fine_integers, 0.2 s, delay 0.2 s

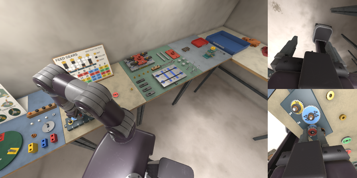R 433 -228 81, -1 0 -100, 41 -91 0, 31. L 357 284 237, 0 0 -100, 0 -100 0, 94. Base. Head -72 54. Camera -35 -69 826, 17 -55 -81, -95 -30 0
43326,-22776,8078,-30685,-6558,77,3115,35691,28363,23655,31408,-1,-33,9400,0,0,0,-12627,9502

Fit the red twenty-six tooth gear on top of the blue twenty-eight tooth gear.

43341,-22857,7591,-30695,-6560,39,33,35677,28387,23650,31413,-1,-30,9400,4,-19,-2,-12624,9502
